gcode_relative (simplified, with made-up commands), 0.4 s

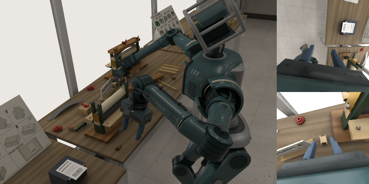R 534 -570 61, 56 -31 -77, -48 -88 0, 46. L 395 318 307, 24 0 -97, 75 -64 19, 58. Base. Camera 330 1167 986, 3 -86 -51, -100 0 -5

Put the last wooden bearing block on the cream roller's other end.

T1 G91 G1 X-0.1 Y0.5 Z-19.6 A0.0 B0.0 C-0.5 S45.7
